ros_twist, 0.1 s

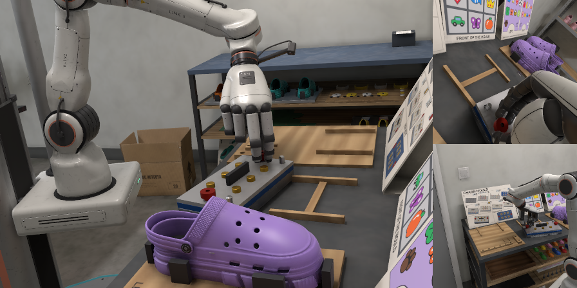R 545 -206 868, 0 1 -100, -6 -100 -1, 23, tips 21 43 177, 34 87 178, 9 87 178, -14 57 93, -30 55 84. Base. Camera 482 -1199 1224, -4 95 -31, 99 0 -11

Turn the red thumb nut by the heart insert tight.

twist: {linear: {x: 0.002, y: -0.001, z: -0.004}, angular: {x: 0.00, y: 0.00, z: 0.00}}
gripper: {position: 0.008}
thumb: {thumb_x: 0.005, thumb_y: 0.105, thumb_z: -0.030}
index: {index_x: -0.014, index_y: -0.049, index_z: -0.017}
middle: {middle_x: 0.001, middle_y: -0.047, middle_z: -0.022}
ring: {ring_x: 0.000, ring_y: -0.001, ring_z: -0.019}
little: {little_x: 0.002, little_y: 0.011, little_z: -0.019}
cmd_vel: {linear: {x: 0.000, y: 0.000}, angular: {z: 0.00}}
